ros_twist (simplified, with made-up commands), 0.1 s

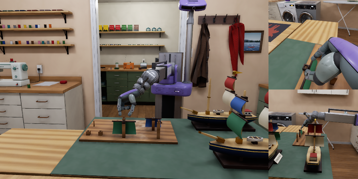R 932 -35 122, 60 18 -78, 28 -96 0, 12, tips 15 26 122, 15 69 123, 6 36 87, -9 31 78, -19 32 70. Base. Camera 1688 287 406, -92 -33 -20, -34 94 0

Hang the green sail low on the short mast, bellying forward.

twist: {linear: {x: 0.030, y: 0.013, z: -0.034}, angular: {x: 0.00, y: 0.00, z: 0.00}}
gripper: {position: 0.012}
thumb: {thumb_x: 0.000, thumb_y: 0.000, thumb_z: 0.000}
index: {index_x: 0.000, index_y: 0.000, index_z: 0.000}
middle: {middle_x: 0.000, middle_y: 0.000, middle_z: 0.000}
ring: {ring_x: 0.000, ring_y: 0.000, ring_z: 0.000}
little: {little_x: 0.000, little_y: 0.000, little_z: 0.000}
cmd_vel: {linear: {x: 0.000, y: 0.000}, angular: {z: 0.00}}
